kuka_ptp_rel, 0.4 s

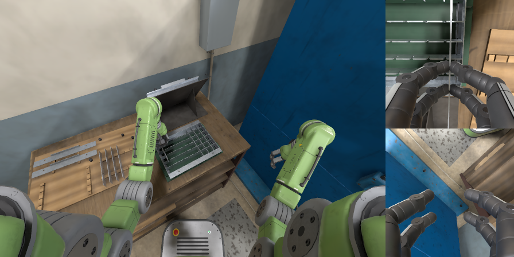R joints 35 -16 57 75 110 159 -2, 384 -410 107, 0 0 -100, 22 97 0, 40, tips 18 -28 146, 18 28 147, -18 28 147, -18 -28 147. L joints -4 -2 45 75 104 165 47, 495 173 110, 0 1 -100, -47 88 1, 0, tips 19 5 145, 18 -6 146, -18 -6 146, -18 5 145. Torso joints 790. Base. Head 0 53. Camera 97 9 769, 60 0 -80, 0 -100 1

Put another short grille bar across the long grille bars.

R: PTP_REL {A1 -0.02, A2 -0.08, A3 0.06, A4 0.04, A5 -0.03, A6 0.03, A7 -0.01}
R: GRIP(40.1)
L: PTP_REL {A1 -10.43, A2 12.45, A3 -13.63, A4 0.84, A5 2.54, A6 -2.52, A7 13.77}
